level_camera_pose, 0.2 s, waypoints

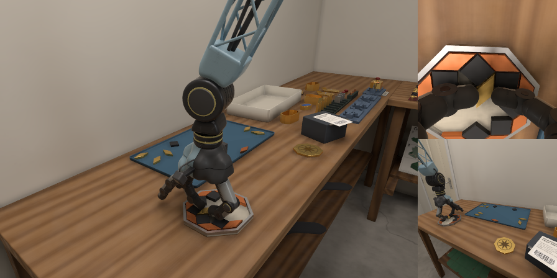R -14 425 554, -5 100 5, -78 -6 62, 13, tips 0 -22 158, 30 113 166, 0 15 160, -30 113 166. Camera 445, -1 41 91, 100 2 0
R496606388495600505422494562013t500500500i500500500m500500500r500500500

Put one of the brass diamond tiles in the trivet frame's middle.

R496606388495600505422493562015t500499500m500501500
